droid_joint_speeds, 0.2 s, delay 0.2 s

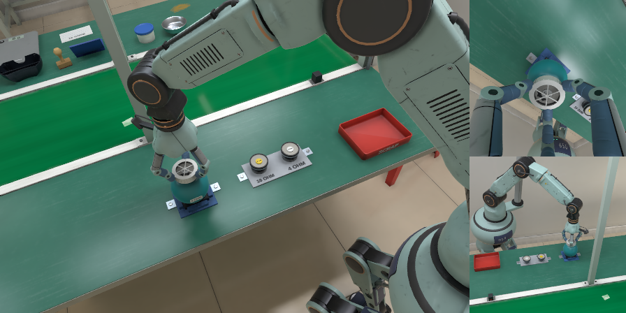R joints -25 28 86 -5 56 129, 482 232 117, 0 0 -100, -19 -98 0, 52, tips 0 -35 146, 28 17 145, -29 17 145. Torso joints 162. Base. Camera 57 443 709, 48 -41 -78, -72 -69 -8

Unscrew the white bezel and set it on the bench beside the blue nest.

[0.01, 0.01, -0.01, 0.00, 0.01, -2.07, 0.74, 0.000, -0.005, 0.003, 0.000, 0.000, 0.000, -0.005, 0.003, 0.005, 0.000, 0.000, 0.000, 0.00]
